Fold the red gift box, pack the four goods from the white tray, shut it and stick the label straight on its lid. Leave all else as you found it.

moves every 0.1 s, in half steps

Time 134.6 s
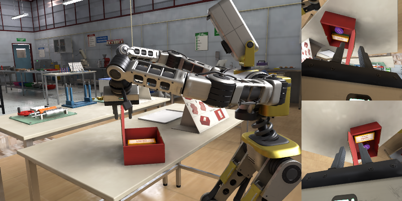C510 R465546561502597474600500508036e531506599 L474553462495582557400500492037e546526424

hold
hold
hold
hold
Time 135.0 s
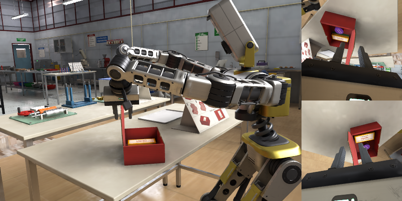C510 R465545561502597474600500509036e531506598 L474552462495582557400500492037e546526424

R496516497 L494512507
R492530493501500497500 L490526516501500497500
R490542487 L487538524
R491550485 L487544528501498497500
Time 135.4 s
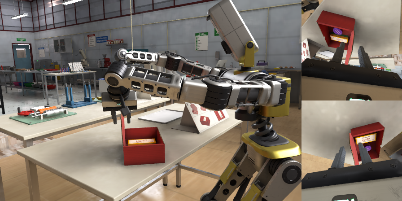C510 R464552559503597475600499509036e529509597 L472558466496582557400501492037e544528426

R495552485 L489544529
R499548487499502498500 L491542528499500498500
R500536491 L495530522
R499522494500500500500 L500520513
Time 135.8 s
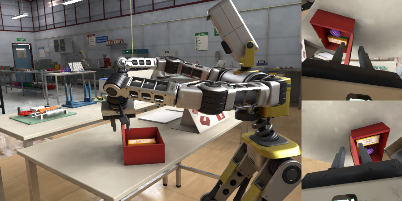C510 R463562556504597474600498508036e528513597 L470566471497582557400502492037e543532428

R498508496 L500508504
hold
R501502502
R501502502500500500464 L500500500500500500463
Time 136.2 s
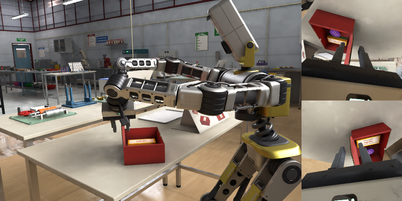C510 R463562556504597474600498508036e528514597 L470567472497582557400502491036e543532428

R500500500
hold
hold
hold
hold
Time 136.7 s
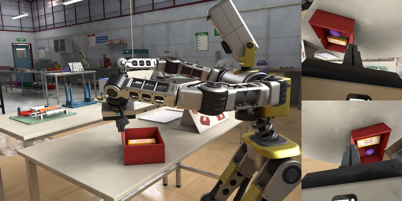C510 R463562556504597475600498508002e528514597 L470567472497582557400502491002e543532428

R506500499500512500500 L505500502500488500500
R513500499500524500500 L512500501500474500500
R520500500501538502500 L520500504500462500500
R525500497501550502500 L524500509498450501500
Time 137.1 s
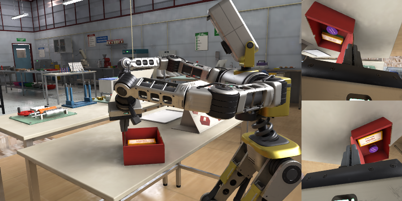C510 R466562556497597475599499486002e531512603 L473567472483582555405501469002e548533420

R531500495501560502500 L528500513498440501500
R533500491499566503500e532464536 L530502517499434503500
R533502487498568505500 L532502520500434504500
R533502485497566508500 L531504523501436506500
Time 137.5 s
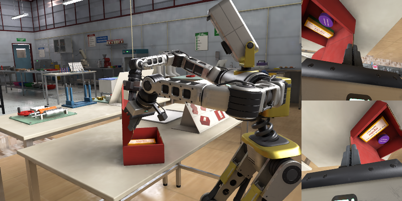C510 R474563553482596479580502441002e538505611 L480567476456580540431498428002e559531409

R532504483498564510500 L528506527502438508500
R531506481495564509500 L524508528502438510500
R529508477493564512500e511476495 L523508529505438511500
R527510477491564513500e503486492 L519510531507436514500
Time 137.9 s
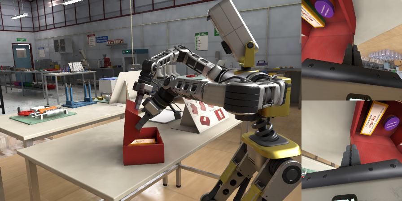C510 R480564549465593488543505410002e542498612 L486569482435574515472496404002e559529410

R526512475488560517500e499490487 L516514530508438518500
R525516477486556522500e500484480 L515516528508446523500
R526520481485548525500e497490479 L517520523508454527500e454536548
R526524485487536528500e489508490 L517524518508464532500
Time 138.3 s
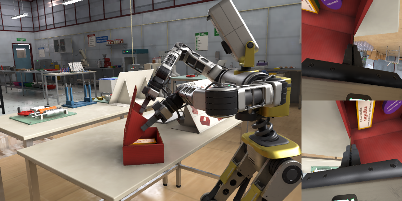C510 R486568544445584496506499400002e542495608 L489572487420560492511501401002e548533420

R523526492488524530500e486516493 L515526513506476532500
R516522497492512526500e487514495 L511522506502490528500
R513520500497504521500e486522504 L511518504499498522500e488490517
R512518501498500519500e486532507 L510518507499500521500e475428536
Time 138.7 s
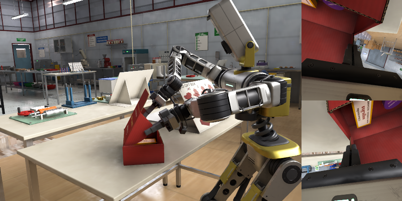C510 R490573543429570497499495400002e539499608 L492577489410542487517506402002e544537426

R512520501497502521500e482534500 L511522510499500522500e460384576
R511524499496504524500 L510526507500498524500e460382618
R512528497497502526500 L507528501499496527500e465422633
R510524498497502521500 L506524499500496524500e476468609
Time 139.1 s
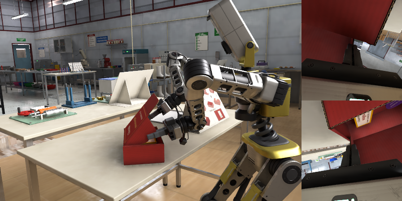C510 R492578543416554497498491400002e533507606 L494581490404522485518509402002e537516448

R505514497498500510500 L502514499501498513500e489492556
R501504497500500500500
L500502500
hold
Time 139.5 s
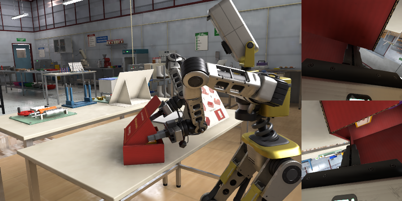C510 R492579543414551497498490401002e532509604 L494582489403519484518510402002e536515455

R502502499501500497516
hold
hold
hold
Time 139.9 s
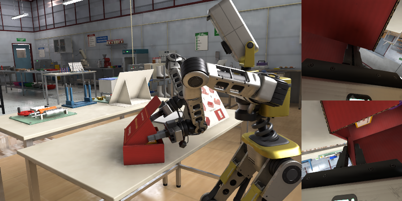C510 R493579543415552497498490400018e532509604 L494582489403519484518510402002e536515455

R504494503500498496500
R523480511504494485500
R536466525510486475510
R524458546520472471500
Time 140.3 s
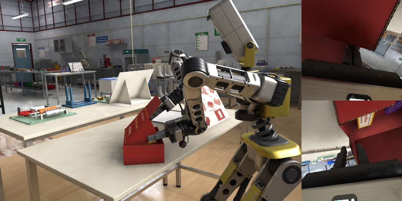C510 R498574547423563494505496400028e537504610 L494582489403519484518510402002e536515455

R508456565524460471509
R502452556524454476500e601470589
R500446538524452480500e582474557
R498442525525452482510e557488537
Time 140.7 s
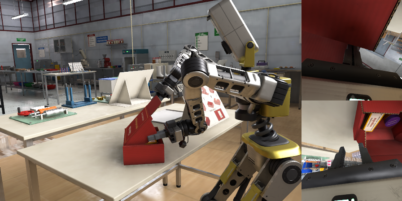C510 R498562558439578482539509408048e558497629 L494582490403519484518510402002e536515455

R501438515525452482500e530506526
R505434506526450481509e506512513
R509432491529444477500e487494486
R510432473530440475509e472470458
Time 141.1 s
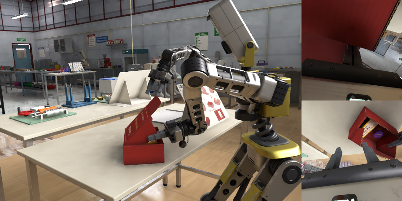C510 R499547558461589479573516434066e561497631 L494582490403519484518510402002e535515455

R505438445529440477500e454456426
R499448423527442478507e441454402
R495464405526448479500e438464386
R492478398523456483505e440476376
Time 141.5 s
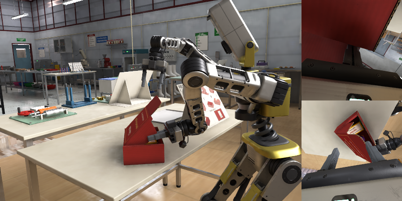C510 R499537540484598486595512472078e549488611 L494582490403519484518510402002e535515455

R488490395520462486500e447490372
R488498395516464488505e455502371
R487512396515466489500
R488524404515470489500
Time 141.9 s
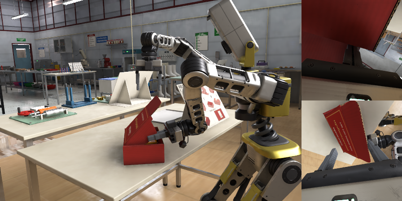C510 R496538517497600497600503500082e538489583 L494582490403519484518510402002e535515455

R491538434510480493500
R495546465505488497500
R499544489
R507538497
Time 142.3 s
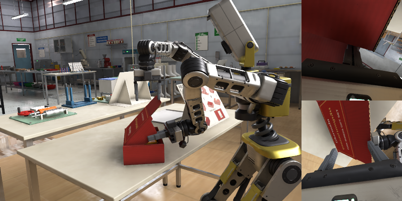C510 R496547510500600501600500509083e534495570 L494582489403519484518510402002e535515455

R512528501
R510528502
R508530503
R505532502
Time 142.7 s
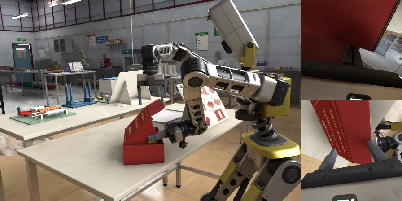C510 R499552510501600500600499509083e533495573 L494582489403518484518510402002e535515455

R503538501
R498544501
R492546502e496508500
R487546500499502503497
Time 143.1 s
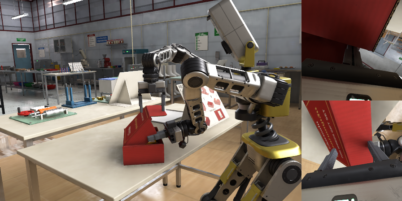C510 R500560510501600500600499509083e532497574 L494582489403519484518510402002e535515455

R479548499500502500500
R473550499500502496500
R471540498501500493500
R471528498502500490500
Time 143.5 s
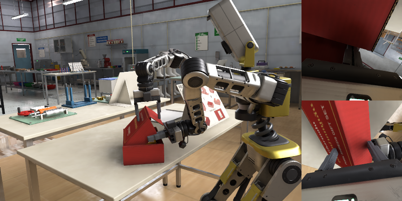C510 R495568510507600501599493509081e529504571 L494582489403519483519509402002e535515455

R480518500
hold
R496506502
hold
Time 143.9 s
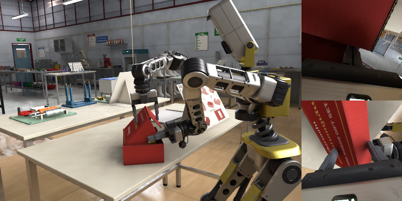C510 R494570510509600501599491509081e528506569 L494582489403519483519509402002e535515455

hold
R501500502500500500497 L501500502502502499522
R505496502501498497500
R505496502
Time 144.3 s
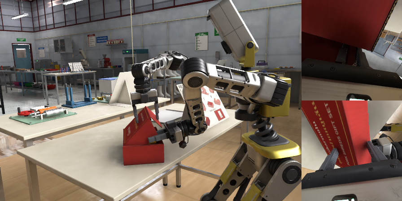C510 R494569510511599502599489510078e528506569 L494582489403519484518510402024e535515455

L504500500502500499500
L526500499502500490500
L550502499503498479500
L554504501505492464500
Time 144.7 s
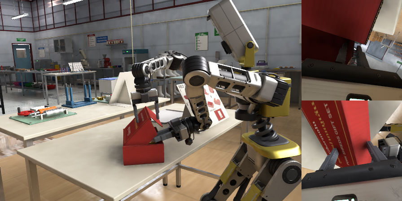C510 R495569510511599502599489510078e528506569 L502583489406531483521509403024e536514453

L544506499507488455496e519466465
L525502477512498455500e540462420
L504498452518512458494e571478359
L489498434524520456500
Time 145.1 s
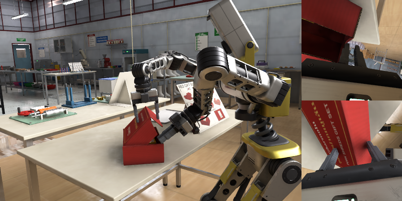C510 R495569510511599502599489509078e528506569 L506583482422562489522511403014e545507434

L480496434526524452494
L471494452525524455500
L463494469524522462500e558494455
R498502501 L459494477523518465494e528510474
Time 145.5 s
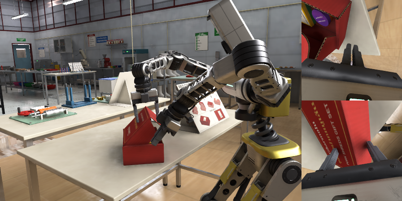C510 R495569510511599502599489509078e528506569 L499582472446583514512524404000e565504413

L451496485522518463500e495530489
L442498499522520463500e468548502
L439500506522520463500
L439510524521520466500
